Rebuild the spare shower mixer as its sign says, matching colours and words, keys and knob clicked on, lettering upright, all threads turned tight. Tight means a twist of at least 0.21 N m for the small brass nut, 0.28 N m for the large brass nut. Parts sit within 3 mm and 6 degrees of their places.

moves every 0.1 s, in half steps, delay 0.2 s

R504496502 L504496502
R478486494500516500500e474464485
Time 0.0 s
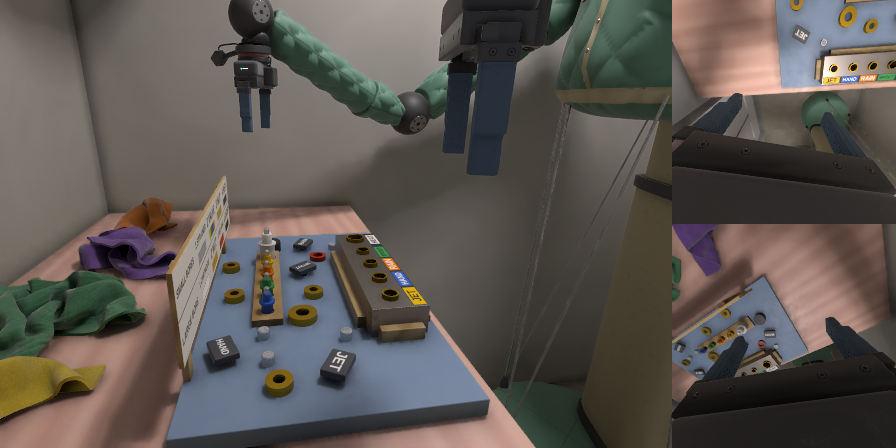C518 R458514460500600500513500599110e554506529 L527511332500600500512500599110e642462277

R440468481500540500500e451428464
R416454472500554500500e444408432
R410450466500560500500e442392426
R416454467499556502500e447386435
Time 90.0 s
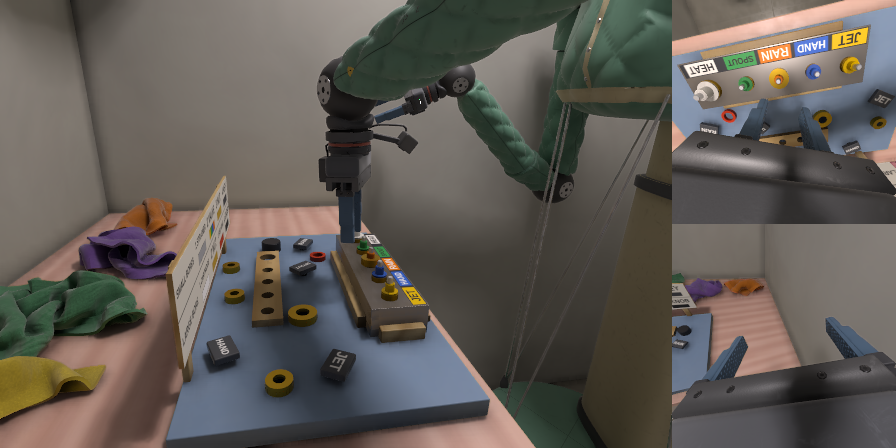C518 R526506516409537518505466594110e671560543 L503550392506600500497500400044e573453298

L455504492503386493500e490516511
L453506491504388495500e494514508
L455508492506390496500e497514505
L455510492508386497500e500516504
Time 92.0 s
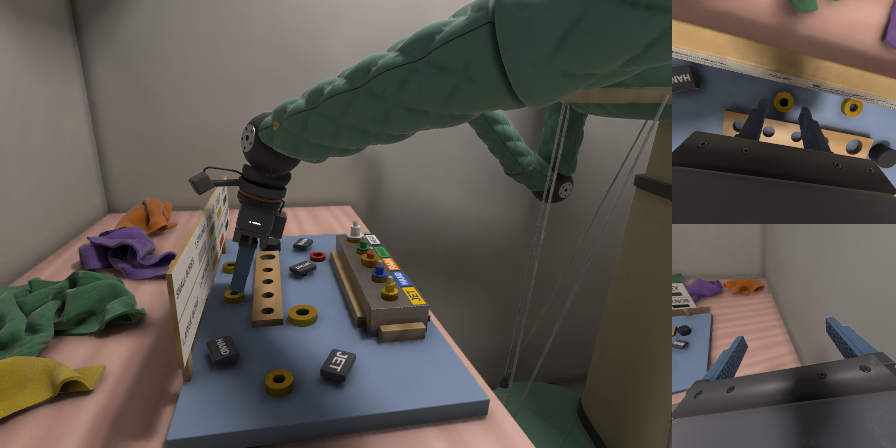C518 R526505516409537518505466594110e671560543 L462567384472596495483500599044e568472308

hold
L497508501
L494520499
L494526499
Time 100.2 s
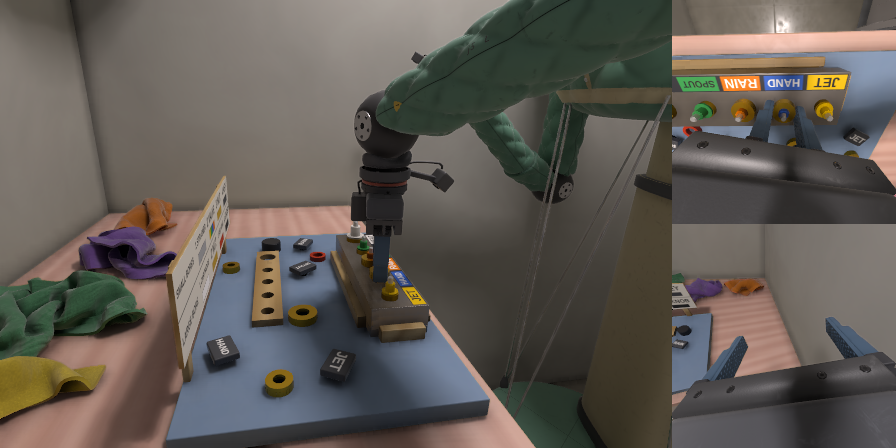C518 R526505516409537518505466594110e671560543 L517561381500600500472500404029e587453290

L502500501500552500500
L501500503500530500500
hold
hold
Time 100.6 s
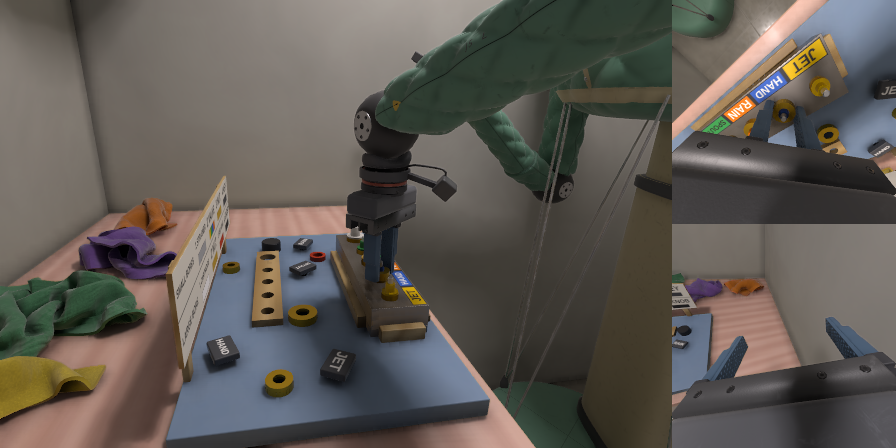C518 R526505516409537518505466594110e671560543 L517561381500600500430500429029e586452290

L501500503499488502510
L502500501499472502507
L502500501500444500500
L503498504500418500500
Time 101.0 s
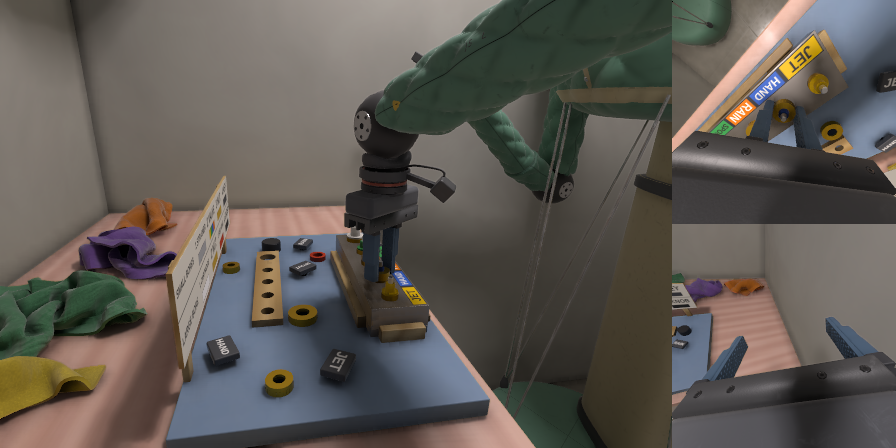C518 R526505516409537518505466594110e671560543 L517561381500600500435500424039e586452290

L503496504499402502500
L503496504499394502500
L504496502500390500500e498508504
L502496501500394500500
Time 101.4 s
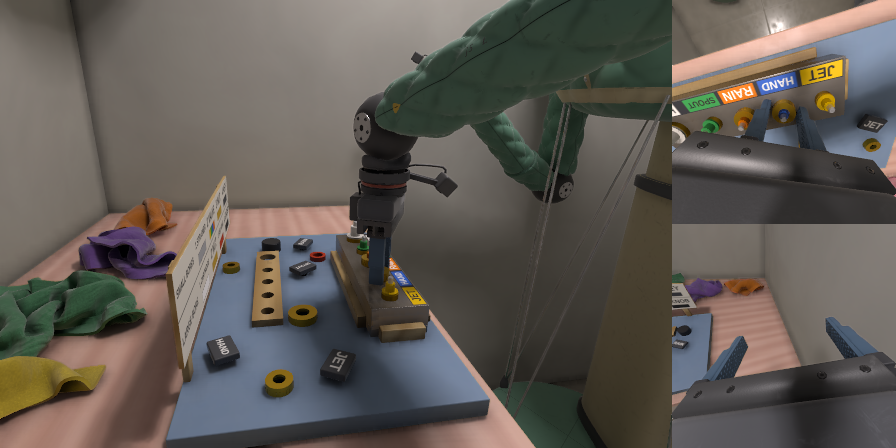C518 R526505516409537518505466594110e671560543 L517562381500600500500500400036e587455290

L502496501500392500500
L502498501500390500500
L502496501500392500500
L504496502500392500500e498508504
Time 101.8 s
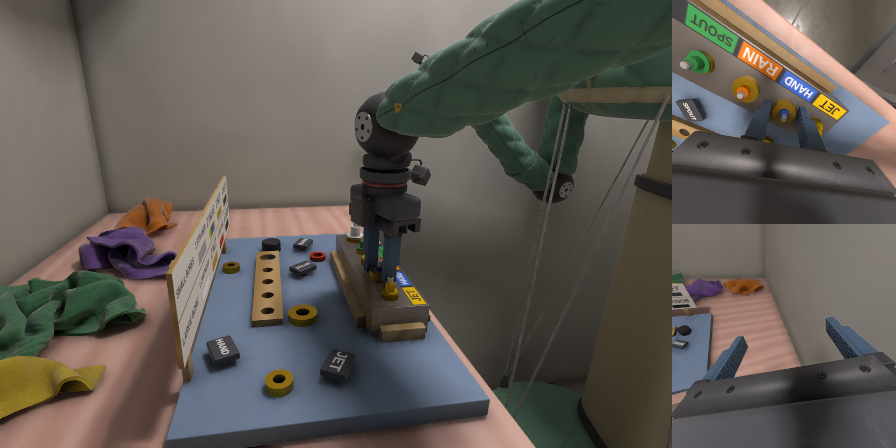C518 R526505516409537518505466594110e671560543 L517562381500600500565500424036e588456290

L501496503500394500500
L501496503500394500500
L504498502498392499500
L502496501498392499500
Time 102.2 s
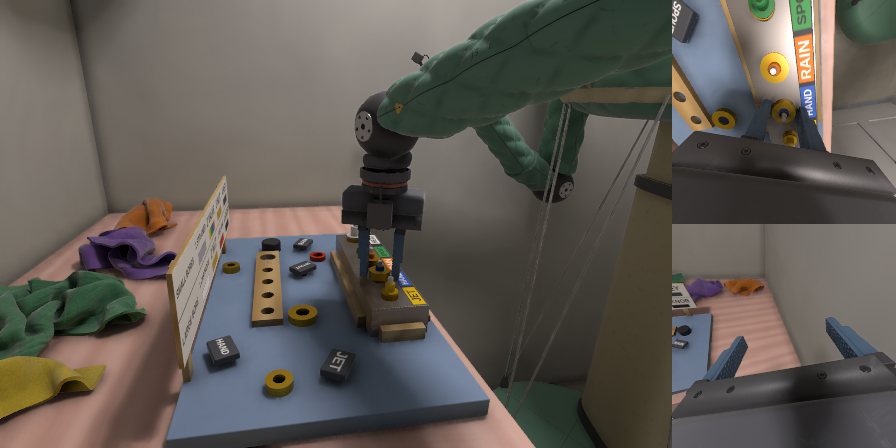C518 R526505516409537518505466594110e671560543 L517562381500600500600500495036e589458290

L502496501500392500500e499506502
L501496503500390500500
L501496503500390500500
L504498502499394502500
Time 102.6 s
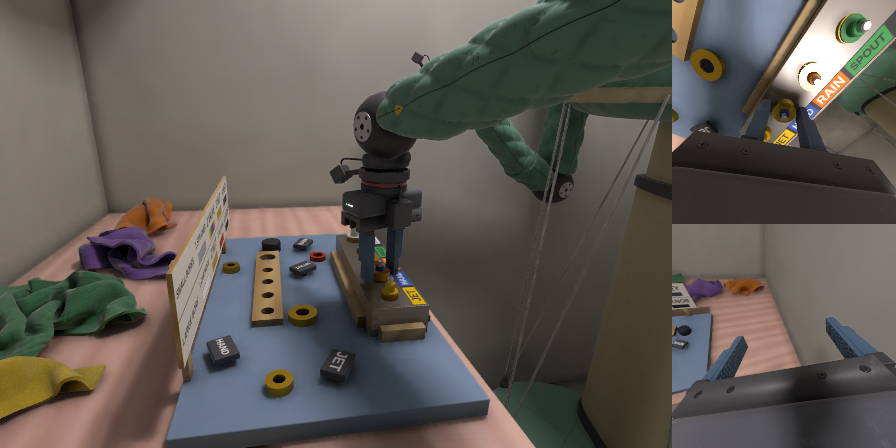C518 R526505516409537518505466594110e671560543 L516561381500600500564500576036e590459290

L504496502499392502500
L504496502500392500500
L501496503500390500500e501510503
L501498503500392500500
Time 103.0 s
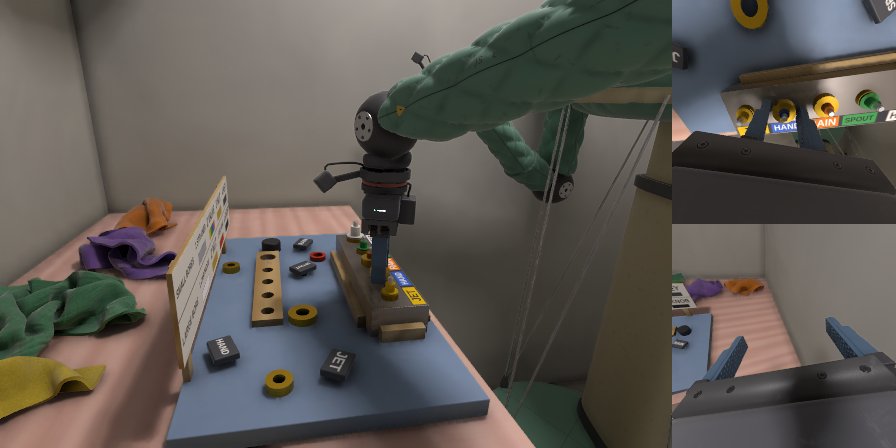C518 R526505516409537518505466594110e671560543 L517561381500600500500500600036e592462290

L501496503500392500500
L504496502500392500500
L502494501499392502500e502508501
L504496500499394502500
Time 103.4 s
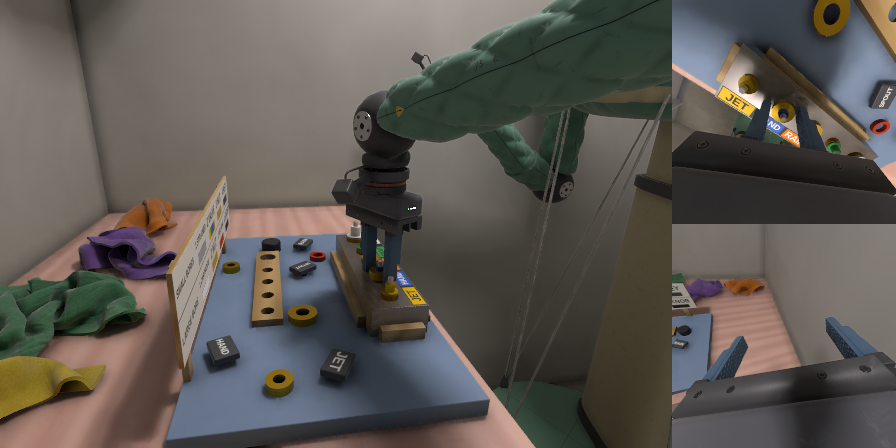C518 R526505516409537518505466594110e671559543 L516561381500600500427500568036e593464290

L502496501500400500500
L502498501500404500500
L502498501500424500500
L502496501500448500486
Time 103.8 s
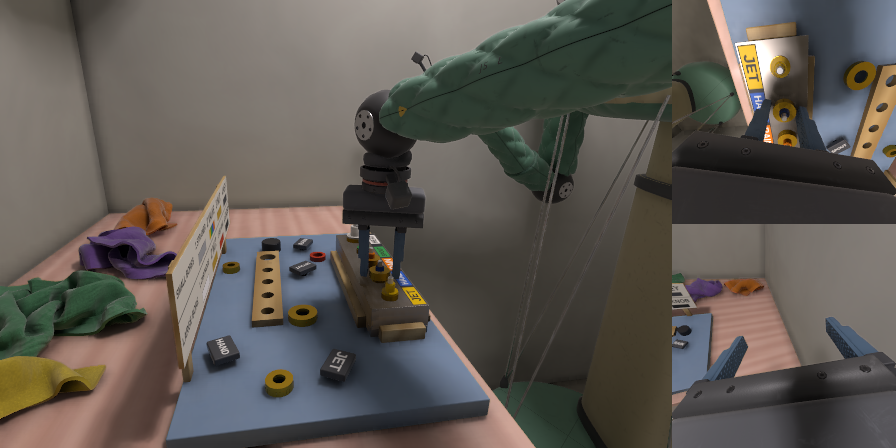C518 R526505516409537518505466594110e671560543 L517561381500600500400500498036e594466290

L501496503500482500500
L503498504499512502500
L502496501499546502500e489494504
L502498501500578500500
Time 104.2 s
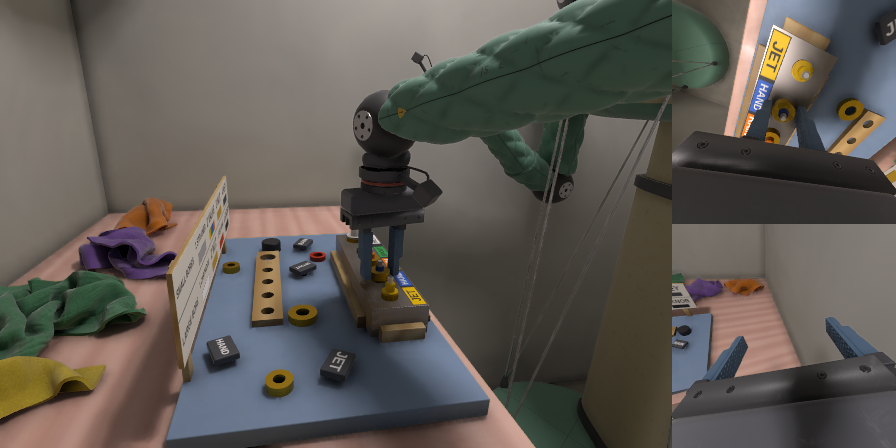C518 R526505516409537518505466594110e671560543 L517561381500600500405500469029e595467290

L502498501500598500493
L504498502499606502500
L504498502500608500500
L504498502500606500500e488488501
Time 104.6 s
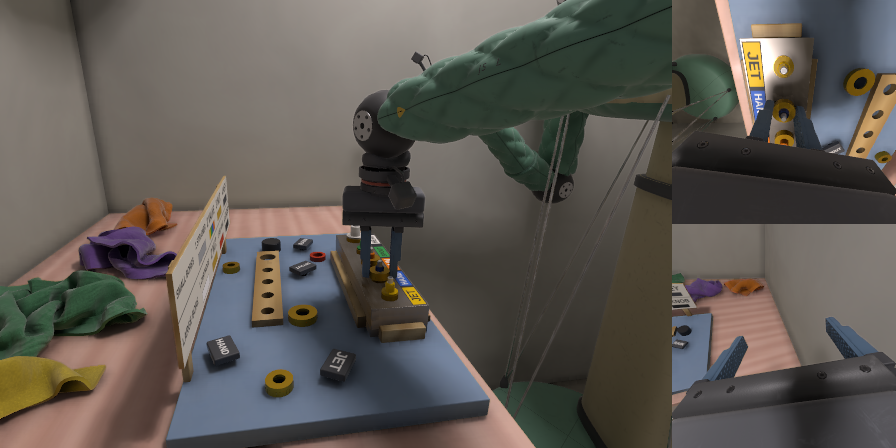C518 R526505516409537518505466594110e671560543 L517561381500600500408500538029e594465290

L504498502502608501500
L504498502500610500500
L504498502500608500500
L503498504500608500500
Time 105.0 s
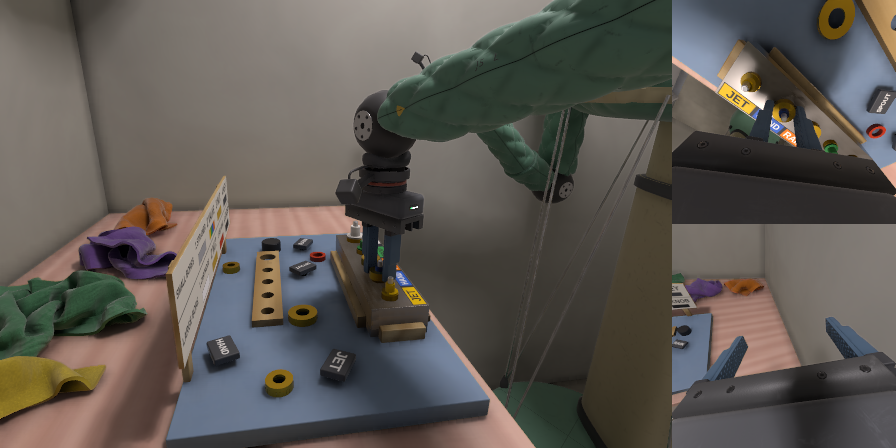C518 R526505516409537518505466594110e671560543 L517561381500600500454500589029e592463290

L503498504500608500500e488488501
L504498502500608500500
L504498502501610498500
L504498502501610498500
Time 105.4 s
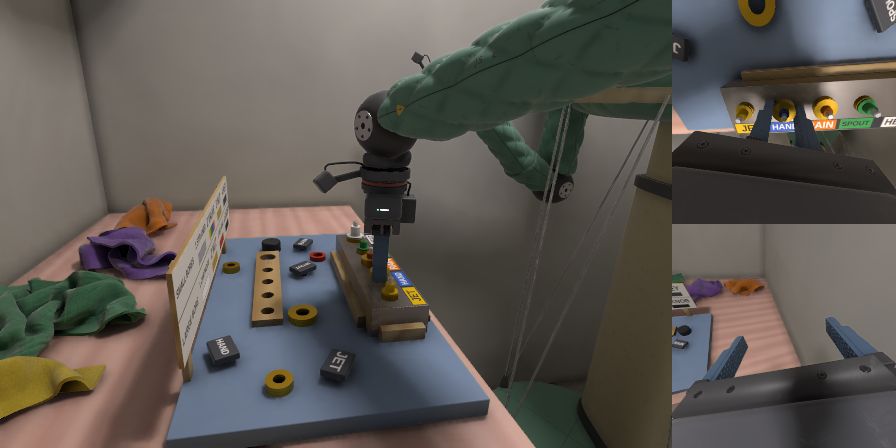C518 R526505516409537518505466594110e671560543 L517561381500600500533501594029e591460290

L504498502501608498500
L502498501501608498500
L502498501501608498500e488490503
L502498501500610500500
